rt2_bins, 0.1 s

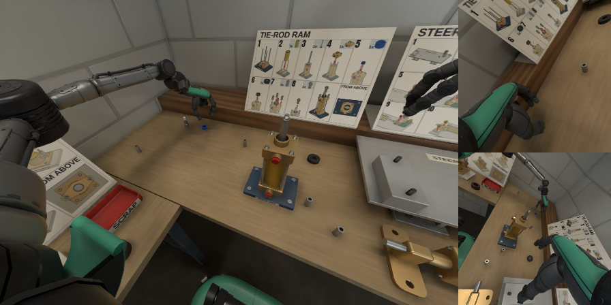R 442 -184 1121, 1 0 -100, 34 94 0, 96, tips 15 -12 123, 24 105 124, 6 106 125, -10 40 66, -22 39 60. L 626 380 919, 0 0 -100, -85 52 0, 40, tips 15 -20 124, 24 -74 126, 6 -74 125, -10 -40 67, -22 -39 60. Base. Head 24 36. Camera 153 36 1256, 63 33 -71, 40 -91 -7

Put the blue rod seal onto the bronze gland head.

0 128 128 128 128 128 128 0 128 128 128 128 128 128 128 128 128 128 128 128 128 128 128 133 136 117 128 127 132 150 128 128 128 128 128 128 128 128 128 128 128 128 128 128 128 128 128 128 128 128
